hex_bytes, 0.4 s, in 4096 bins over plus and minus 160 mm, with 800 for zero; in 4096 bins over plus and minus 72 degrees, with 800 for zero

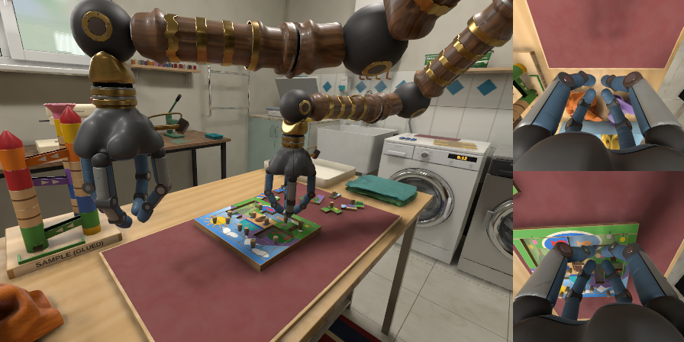R 99 312 645, 0 100 1, -6 1 -100, 23, tips 0 -21 179, 21 0 178, 0 21 179, -20 0 179. L -215 207 395, 0 100 0, 100 0 -1, 22, tips 0 20 179, 21 0 179, 0 -21 179, -21 0 179. Camera 388, 1 30 95, 100 -3 0

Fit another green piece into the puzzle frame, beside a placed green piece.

A785DA7AC7FD7F8B83E3080080D8038008008008008008008008008008068037FE800800800E43800800800800800800800800800800800800
